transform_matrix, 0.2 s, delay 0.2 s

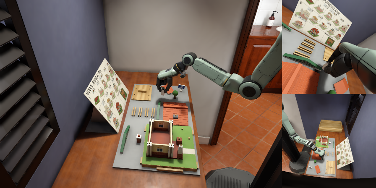R 630 -119 116, 5 0 -100, 100 -1 5, 2, tips 19 42 149, 21 73 150, 8 54 75, -14 52 67. Base. Camera 419 915 809, 27 -78 -57, -95 -32 -1
matrix: 0.014 0.999 0.048 0.630 1.000 -0.014 -0.004 -0.119 -0.003 0.048 -0.999 0.116; gripper: 0.002; thumb: 0.019 0.042 0.149; index: 0.021 0.073 0.150; middle: 0.008 0.054 0.075; ring: -0.014 0.052 0.067
base: 0.000 0.000 0.000

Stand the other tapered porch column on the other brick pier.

matrix: -0.032 0.999 0.037 0.586 0.999 0.032 0.007 -0.030 0.006 0.037 -0.999 0.135; gripper: 0.000; thumb: 0.021 0.057 0.144; index: 0.023 0.059 0.146
